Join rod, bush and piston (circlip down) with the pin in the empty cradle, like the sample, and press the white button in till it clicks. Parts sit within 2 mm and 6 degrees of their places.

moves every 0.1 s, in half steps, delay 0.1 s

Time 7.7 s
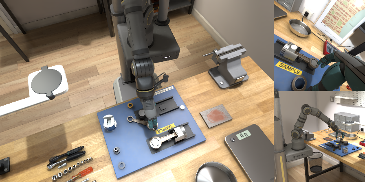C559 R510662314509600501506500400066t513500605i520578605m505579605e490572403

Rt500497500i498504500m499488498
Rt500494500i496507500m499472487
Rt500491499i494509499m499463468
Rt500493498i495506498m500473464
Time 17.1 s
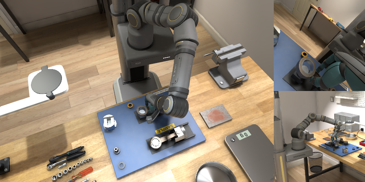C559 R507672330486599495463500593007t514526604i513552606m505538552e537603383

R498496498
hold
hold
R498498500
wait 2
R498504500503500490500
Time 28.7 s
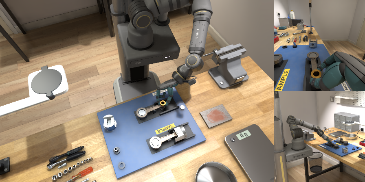C559 R523675337489575434401499515008t513523604i513552605m505536556e562610437

Rt500506499i501494499
Rt500507498i501493498m500501499
Rt500508498i501492498m500501498
Rt500509498i501491497
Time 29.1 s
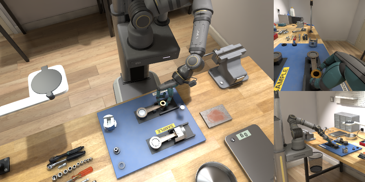C559 R523675337489577438401498515008t513523604i513552605m505537556e561608435

Rt500504499i501496499
Rt500499500i500501500m500499501
hold
Rt500499500i499502500
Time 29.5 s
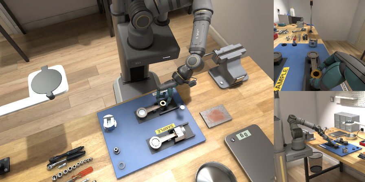C559 R523675337489577438401498515009t513523604i513552605m505537555e561608435

Rt500498500i499503500
Rt500497500i499504500
Rt500492500i500512500m500500502
Rt500494500i500513500
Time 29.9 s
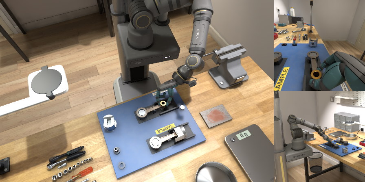C559 R523675337489577437401498515012t513520604i513553605m505536556e561608435

Ri500509500
Rt500500501i500501500m500500505
R500492498t500501500
R500476498i500498500
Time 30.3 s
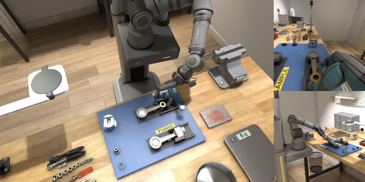C559 R523675337489577438401498515023t513515604i513565605m505536559e561608435

R498470498
R498476498
hold
hold
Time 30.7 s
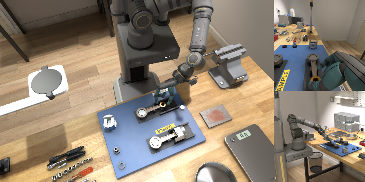C559 R523672337490577438401498515021t513516604i513563605m505536562e560606436

hold
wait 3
Rt500497501i500504501m500500504
Rt500489501i502512501m499504519
Rt500481501i504518501m499524537
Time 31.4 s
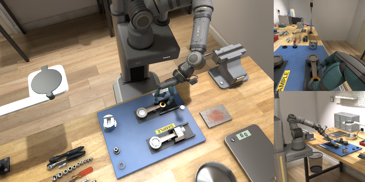C559 R523671337489577438401498515022t513515604i513564605m505536563e560606436

Rt500478498i505520498m499544536
Ri505514498m501547522
Rt500492498i504507498m502532506
Rm501515500
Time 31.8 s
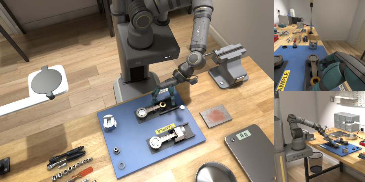C559 R523671337489577438401498515075t513493604i518586605m504575605e560606436

hold
R496496498t500505501i500497501m500497500
R487476495502504500500t500504501i500495501m500495500
R473456491506512497500t500504501m500495500
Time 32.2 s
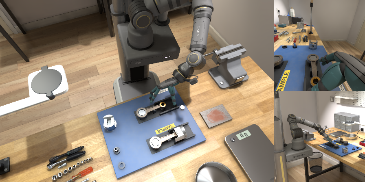C559 R523671337489577438401498515081t513491604i520589604m505589605e560606436

R448456479512522497500t500505501i500499500m500499500
R422470470515532494500t500501500i500499500m500499500
R408484466519540494500
R404490464519542492500
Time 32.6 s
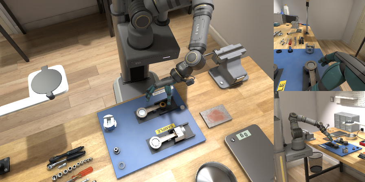C559 R516665334485581443403499524076t513496605i520584605m505584605e559602429

R408494466521544490500
R410494467519542490500
R410496467519542488500
R410494467519542488500
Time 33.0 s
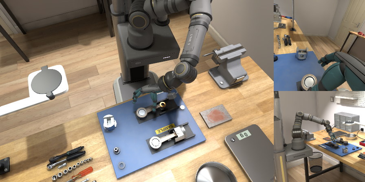C559 R501664329477587457412499547076t513495604i520583605m505584605e555600411

R408496468517544486500
R408496466516544484500
R404496466514542484500
R402496466514540484500
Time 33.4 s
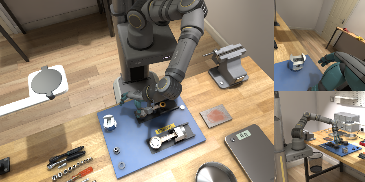C559 R487664324475593473426500567076t513495604i520583605m505584605e546602393

R406496470511534487500
R419496474507526489500
R446496484503516492500
hold
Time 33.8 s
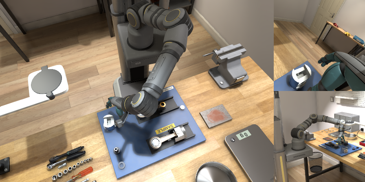C559 R472663319478596484441500581076t513495604i520583605m505584605e531606378

hold
R498500498500500500500
hold
hold
hold
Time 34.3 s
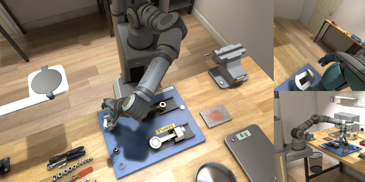C559 R469663318479597486444500583076t513495604i520583605m505584605e528607375

hold
hold
R500498500
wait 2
R494518497
R489538493
R485558490
R485566490
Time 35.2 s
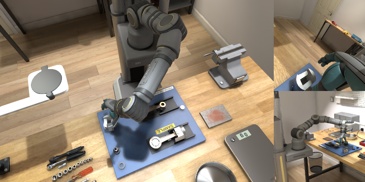C559 R468665318479597486444500583076t513495604i520583605m505584605e527608375

R487562491
R489550495498498500500
R494532497
hold
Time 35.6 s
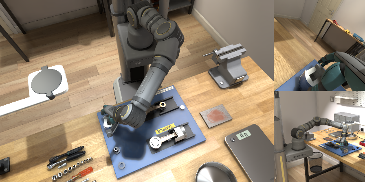C559 R466675317479597486444500583076t513495604i520583605m505584605e525613372

R498504500500500500500
hold
hold
Rt500503500i500498500m500497500
Rt500505500i500495500m500495500
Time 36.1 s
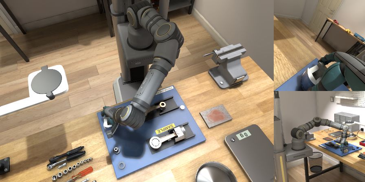C559 R466677316479597485443500582076t513495604i520583605m505584605e525614372

Rt500505500m500495500
Rt500505500i500496500m500495500
Rt500505500i500496500m500495500
Rt500505500i500496500m500495500
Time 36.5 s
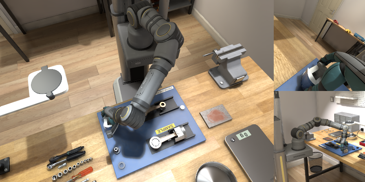C559 R465677316479597485443500582064t513501604i520577605m505577605e525614372

Rt500505500i500496500m500495500
Rt500505500i500496500m500495500
Rt500505500i500496500m500495500
Rt500499500i500496500m500498500
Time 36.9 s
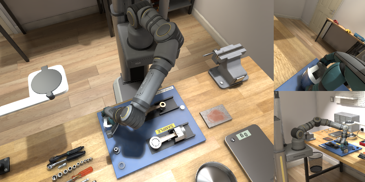C559 R466677316479597485443500582053t513506604i520572605m505571605e525614372

Ri501500500m500501500
Rt500510500i500497500m500496500
Rt501521498i499493499m500491498
Rt501527496i499488499m500487498
Ri499488499m500487497
R500494500500494500500t501525495i499486498m500486497
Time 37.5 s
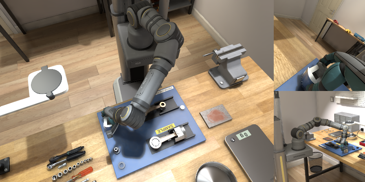C559 R465677316479597485443500582050t513508605i520571605m505571605e525614372

R500490500500484500500
R500490500500472500500i499487499
R498492502500462500500
R498494502500456500500
